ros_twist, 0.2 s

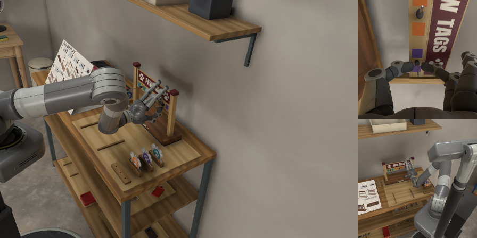R 672 -276 191, 90 -42 3, -3 1 100, 16, tips 0 -21 157, 30 111 167, 0 19 160, -30 111 167. Base. Camera -377 -842 937, 75 33 -57, 47 -88 10

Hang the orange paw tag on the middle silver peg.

twist: {linear: {x: -0.002, y: 0.001, z: -0.002}, angular: {x: 0.00, y: 0.00, z: 0.00}}
gripper: {position: 0.017}
thumb: {thumb_x: 0.000, thumb_y: 0.000, thumb_z: 0.000}
index: {index_x: 0.000, index_y: 0.029, index_z: -0.025}
middle: {middle_x: 0.000, middle_y: 0.000, middle_z: 0.000}
ring: {ring_x: 0.000, ring_y: 0.036, ring_z: -0.028}
cmd_vel: {linear: {x: 0.000, y: 0.000}, angular: {z: 0.00}}
